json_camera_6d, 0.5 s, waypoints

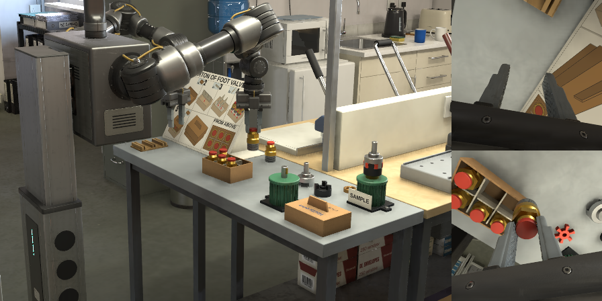R 90 -71 2280, 0 96 29, 100 -1 1, 27. L -182 -103 2566, -1 96 29, 63 -22 75, 45. Base. Camera 754, 1 -96 -29
{"right": {"position": [0.090, -0.071, 2.280], "rotation": [-0.015, -0.292, 0.956, 1.000, -0.005, 0.015], "gripper": 0.027}, "left": {"position": [-0.182, -0.103, 2.566], "rotation": [-0.778, -0.187, 0.600, 0.628, -0.221, 0.746], "gripper": 0.045}, "base": [0.000, 0.000, 0.000]}

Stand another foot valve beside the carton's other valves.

{"right": {"position": [0.054, -0.062, 2.277], "rotation": [-0.074, -0.289, 0.954, 0.997, -0.011, 0.074], "gripper": 0.000}, "left": {"position": [-0.182, -0.102, 2.565], "rotation": [-0.778, -0.182, 0.601, 0.628, -0.216, 0.747], "gripper": 0.045}, "base": [0.000, 0.000, -0.001]}
